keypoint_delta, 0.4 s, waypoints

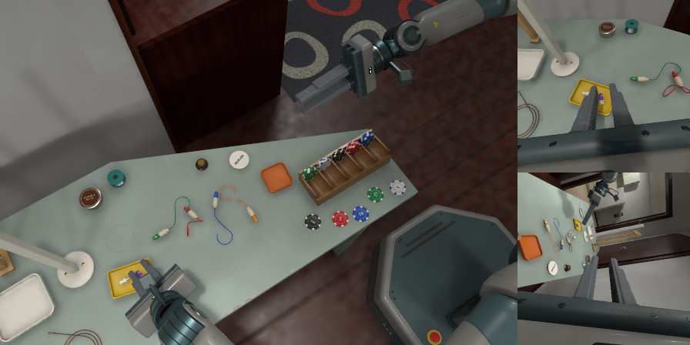R 95 794 467, -84 12 -53, -28 -93 24, 22. L -256 942 139, -52 70 48, 68 0 73, 22. Camera 1007, 0 93 36, 100 0 0

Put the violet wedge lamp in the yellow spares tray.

R500500500 L546434499537501539462501458
